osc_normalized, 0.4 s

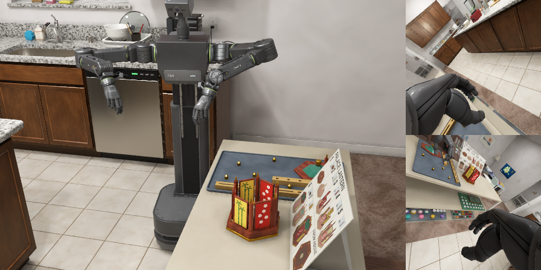R 495 -250 232, 0 0 -100, 82 57 0, 34, tips 12 16 104, 20 62 106, 5 63 105, -8 34 56, -18 33 50. L 527 137 203, 0 0 -100, -87 50 0, 30, tips 13 -18 105, 20 -61 105, 5 -61 105, -8 -34 56, -18 -33 50. Base. Camera 2296 350 979, -90 -10 -43, -11 99 -2

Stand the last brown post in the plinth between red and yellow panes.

[0.000, 0.000, 0.000, 0.000, 0.000, 0.000, 0.15, 0.000, 0.000, 0.000, 0.000, 0.000, 0.000, 0.000, 0.000, 0.000, 0.000, 0.000, 0.000, 0.000, 0.000, 0.000, 0.000, 0.000, 0.000, 0.000, 0.000, 0.000, 0.25, 0.000, 0.000, 0.000, 0.000, 0.000, 0.000, 0.000, 0.000, 0.000, 0.000, 0.000, 0.000, 0.000, 0.000, 0.000, -0.302, 0.278, -0.126]
